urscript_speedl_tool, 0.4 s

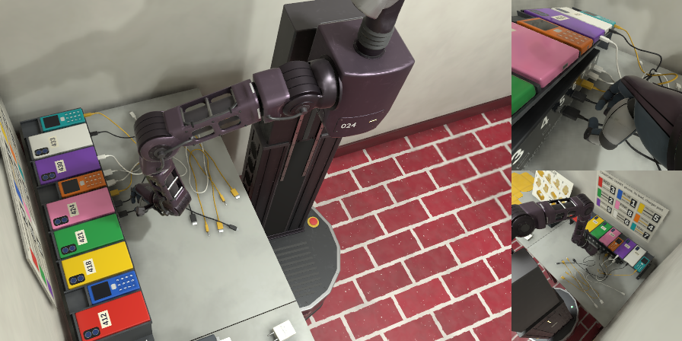R -162 1407 732, -38 91 -17, -39 0 92, 6, tips 15 26 91, 15 53 92, 5 37 62, -8 34 55, -18 33 50. Base. Camera 1450, 11 84 53, 99 -12 0

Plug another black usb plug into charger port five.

speedl(in_tool([0.006, -0.002, 0.064, 0.00, 0.00, 0.00]), a=5)
rq_move(236)
set_thumb([0.000, 0.000, 0.000])
set_index([0.000, 0.000, 0.000])
set_middle([0.000, 0.000, 0.000])
set_ring([0.000, 0.000, 0.000])
set_little([0.000, 0.000, 0.000])
set_base([0.000, 0.000, 0.000])
